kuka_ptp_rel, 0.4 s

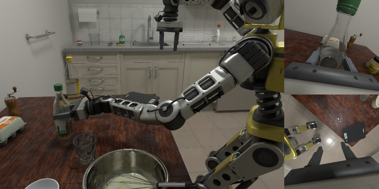R joints 136 -1 -115 75 -40 83 150, 409 54 1120, 1 0 -100, 100 4 1, 60. L joints 40 34 -33 57 -35 -41 -94, 678 496 882, 79 59 -17, 60 -80 1, 64. Torso joints 385. Camera -11 911 1261, 51 -77 -38, -83 -56 1

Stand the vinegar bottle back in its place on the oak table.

R: PTP_REL {A1 -0.09, A2 -0.11, A3 -0.02, A4 -0.19, A5 -0.01, A6 0.06, A7 -0.06}
L: PTP_REL {A1 0.31, A2 -0.87, A3 -0.34, A4 -2.23, A5 -1.36, A6 0.68, A7 1.39}
L: GRIP(54.3)
